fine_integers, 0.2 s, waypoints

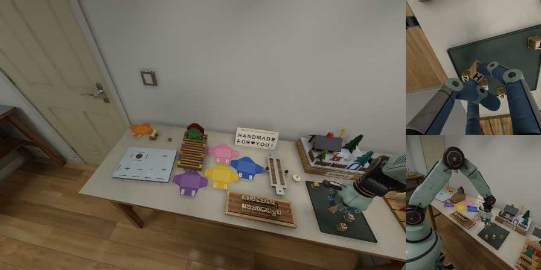R 382 -244 104, -1 1 -100, 71 -70 -2, 26, tips 0 29 102, 15 9 147, -15 8 147. Base. Head 11 44. Camera 52 225 737, 70 14 -70, 19 -98 0
38225,-24423,10442,-28847,-12080,128,2605,0,2883,10179,1476,865,14691,-1507,816,14704,0,0,0,1909,7763

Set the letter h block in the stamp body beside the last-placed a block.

38179,-18439,10449,-29805,-9091,204,1071,0,2875,10184,831,808,14466,-838,708,14446,-16,-8,-2,1909,7764
